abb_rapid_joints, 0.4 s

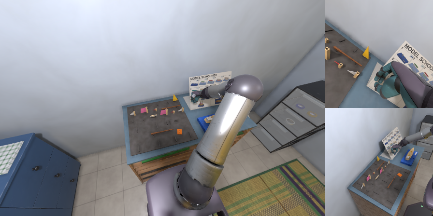R joints 50 47 18 85 36 21 -71, 603 -301 152, 5 1 -100, 100 -1 5, 2, tips 16 41 122, 23 56 124, 6 58 123, -10 40 64, -21 39 57. Torso joints 725. Base. Head -16 47. Camera 36 130 812, 64 -19 -74, -27 -96 0
MoveAbsJ [50.0,46.9,18.1,85.3,35.8,21.2,-70.9], vmax, fine, tool0;
g_MoveTo 1.8;
Set_thumb [15.8,40.6,121.6];
Set_index [23.0,56.4,123.8];
Set_middle [5.8,58.2,123.5];
Set_ring [-10.0,40.0,63.5];
Set_little [-21.1,39.3,57.5];
Set_torso [725.5];
Set_base [0.0,0.0,0.0];
Set_head [-15.9,47.4];

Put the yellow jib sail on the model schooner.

MoveAbsJ [32.2,52.3,8.3,71.0,32.6,23.0,-55.0], vmax, fine, tool0;
g_MoveTo 15.1;
Set_thumb [14.6,32.0,124.2];
Set_index [23.6,62.0,125.5];
Set_middle [6.4,61.7,125.0];
Set_ring [-10.4,40.2,66.1];
Set_little [-21.5,39.3,59.9];
